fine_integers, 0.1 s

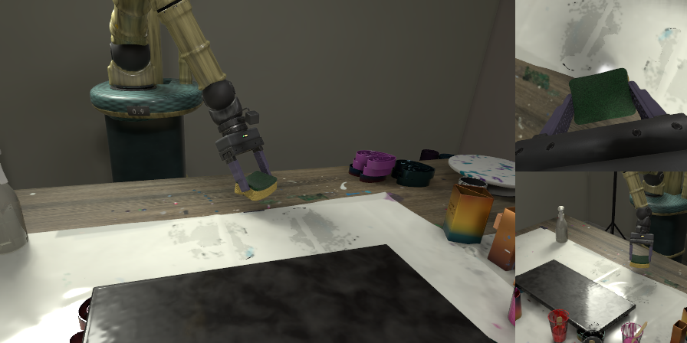R 463 348 72, 38 39 -84, 72 -70 0, 79. Camera 1209 249 402, -92 12 -38, 12 99 4
46315,34806,7232,-25960,-10973,-7703,7909

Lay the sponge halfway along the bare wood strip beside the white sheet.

46213,34661,7202,-25977,-11023,-7640,7862
